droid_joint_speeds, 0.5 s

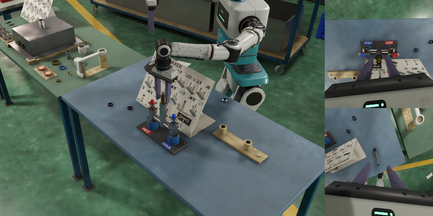R joints 111 5 -87 53 -76 106 -130, 538 -41 344, 0 0 -100, 0 -100 0, 62. L joints 100 52 -90 53 -90 99 -137, 549 490 224, 0 0 -100, 66 -75 0, 43. Torso joints 375. Base. Camera 739 1784 1168, -11 -79 -61, -99 14 0

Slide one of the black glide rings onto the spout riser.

[0.00, 0.00, 0.00, 0.00, 0.00, 0.00, 0.00, 0.52, 0.17, -0.10, 0.03, -0.16, -0.03, 0.19, -0.07, 0.66, 0.000, 0.000, 0.000, 0.000]
